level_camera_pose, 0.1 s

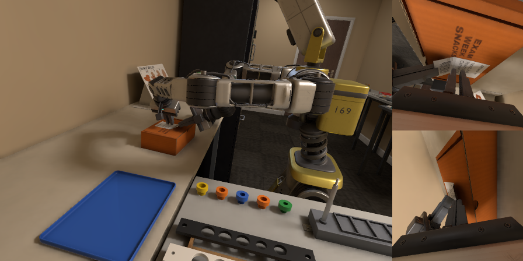R -33 320 938, -82 50 27, 47 87 -16, 0. L -86 318 952, 18 82 55, -95 0 31, 9. Base. Camera 1277, 3 34 94, 100 -9 0
R492580485418550527547587484000 L478580488518582555405500531009 B500500500

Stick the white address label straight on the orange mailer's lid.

L479583488518582555405500531009
